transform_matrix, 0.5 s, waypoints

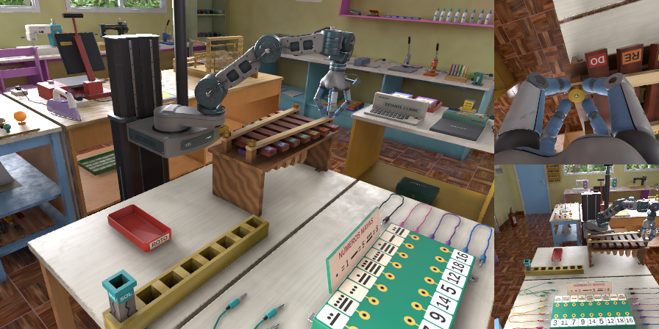R 561 386 257, -1 0 -100, -86 -51 1, 35, tips 0 -27 157, 27 0 157, 0 27 157, -28 0 157. Base. Camera 1126 -845 642, -56 71 -44, 77 64 5
matrix: 0.513 -0.859 -0.006 0.561 -0.859 -0.513 -0.004 0.386 0.001 0.007 -1.000 0.257; gripper: 0.035; thumb: 0.000 -0.027 0.157; index: 0.027 0.000 0.157; middle: 0.000 0.027 0.157; ring: -0.028 0.000 0.157
base: 0.000 0.000 0.000

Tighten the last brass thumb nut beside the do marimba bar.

matrix: 0.288 -0.958 -0.006 0.561 -0.958 -0.288 -0.003 0.386 0.001 0.007 -1.000 0.257; gripper: 0.025; thumb: 0.000 -0.022 0.157; index: 0.023 0.000 0.157; middle: 0.000 0.021 0.157; ring: -0.022 0.000 0.157
